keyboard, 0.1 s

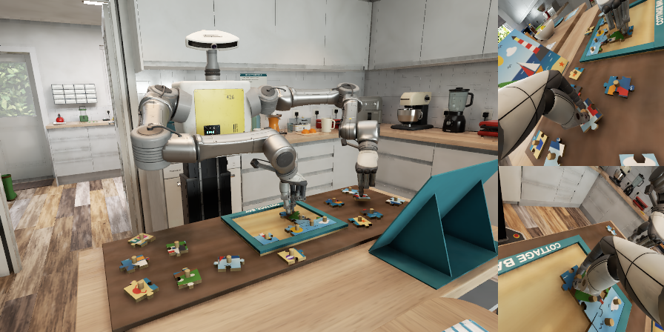R 125 369 896, -2 100 -1, 58 2 82, 2, tips 16 37 135, 17 64 135, 7 47 72, -11 45 64. L 394 353 1003, 0 100 0, 31 0 95, 1, tips 16 -38 135, 17 -62 136, 7 -48 72, -11 -45 64. Base. Camera 412, -1 24 97, 100 3 0

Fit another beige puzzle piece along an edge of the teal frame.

R> r1 s1 z3 thumb -1 -2 0 index -1 2 0 L> a4 r7 s3 e1 x1
